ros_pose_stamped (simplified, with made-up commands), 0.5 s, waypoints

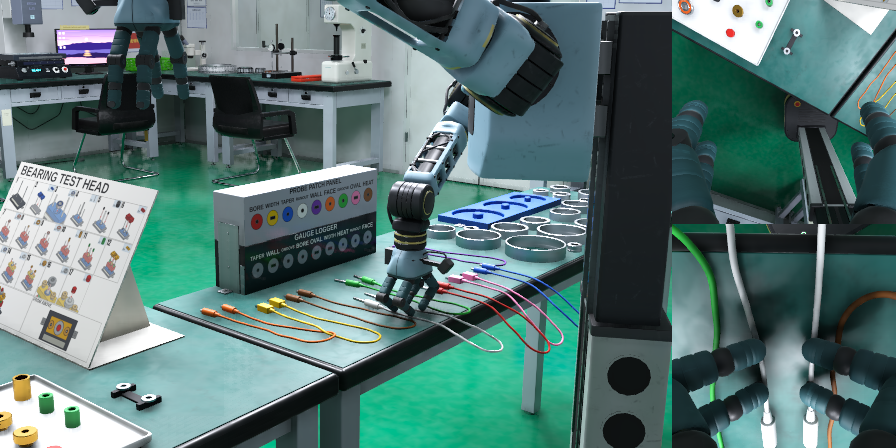R 238 -250 -5, 0 -1 -100, 46 89 0, 22, tips 19 -19 108, 19 19 109, -19 19 109, -19 -19 109. L 522 227 442, 0 0 -100, 0 -100 0, 112, tips 19 66 131, 19 -66 131, -19 -66 131, -19 66 131. Base. Camera 69 1251 538, 19 -95 -24, -98 -20 0
right_pose: {position: {x: 0.2376, y: -0.2500, z: -0.0052}, orientation: {x: 0.239, y: 0.971, z: -0.002, w: 0.003}}
right_gripper: {position: 0.0218}
right_thumb: {thumb_x: 0.0186, thumb_y: -0.0188, thumb_z: 0.1084}
right_index: {index_x: 0.0186, index_y: 0.0191, index_z: 0.1088}
right_middle: {middle_x: -0.0186, middle_y: 0.0191, middle_z: 0.1089}
right_ring: {ring_x: -0.0186, ring_y: -0.0192, ring_z: 0.1091}
left_pose: {position: {x: 0.5218, y: 0.2269, z: 0.4424}, orientation: {x: 1.000, y: 0.001, z: -0.001, w: 0.000}}
left_gripper: {position: 0.1117}
left_thumb: {thumb_x: 0.0186, thumb_y: 0.0661, thumb_z: 0.1310}
left_index: {index_x: 0.0186, index_y: -0.0661, index_z: 0.1310}
left_middle: {middle_x: -0.0186, middle_y: -0.0661, middle_z: 0.1310}
left_ring: {ring_x: -0.0186, ring_y: 0.0661, ring_z: 0.1310}
base: {forward: 0.0000, left: 0.0000, turn_left: 0.000}

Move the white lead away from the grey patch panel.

right_pose: {position: {x: 0.2055, y: -0.2322, z: -0.0065}, orientation: {x: 0.242, y: 0.970, z: -0.001, w: 0.002}}
right_gripper: {position: 0.0228}
right_thumb: {thumb_x: 0.0186, thumb_y: -0.0199, thumb_z: 0.1099}
right_index: {index_x: 0.0186, index_y: 0.0195, index_z: 0.1091}
right_middle: {middle_x: -0.0186, middle_y: 0.0196, middle_z: 0.1094}
right_ring: {ring_x: -0.0186, ring_y: -0.0194, ring_z: 0.1093}
left_pose: {position: {x: 0.5219, y: 0.2269, z: 0.4422}, orientation: {x: 1.000, y: 0.001, z: -0.001, w: 0.000}}
base: {forward: -0.0001, left: 0.0000, turn_left: 0.000}
